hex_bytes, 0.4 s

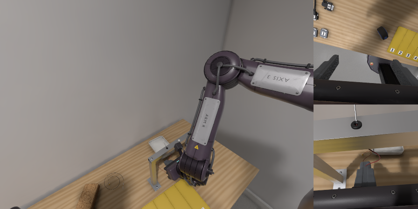R 25 587 399, -46 64 61, 80 0 60, 0. L -218 327 29, 0 100 0, 68 0 73, 110. Base. Camera 671, -2 55 84, 100 4 0

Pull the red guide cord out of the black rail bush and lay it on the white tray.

800800800800800800FFF800800800800800800000800800800
